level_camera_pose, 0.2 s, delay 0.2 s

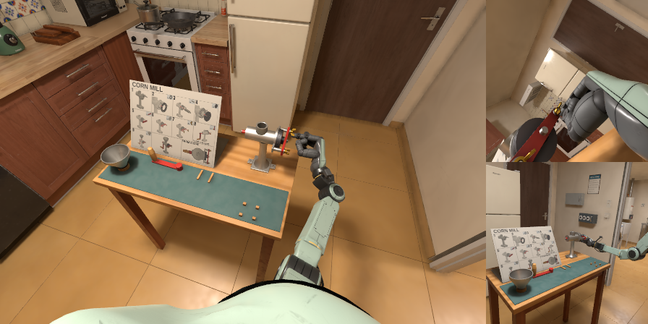R 203 588 647, -80 -16 58, 60 -22 77, 0, tips 27 52 97, 25 50 146, 8 53 89, -14 49 80. Base. Head 31 49. Camera 738, 0 76 66, 100 0 0
R551647412420484558560478577000t500500500i500500500m500500500r500500500 B500500500 E500500

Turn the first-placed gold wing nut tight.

R551644415420481557560475576000i499504502 E499500
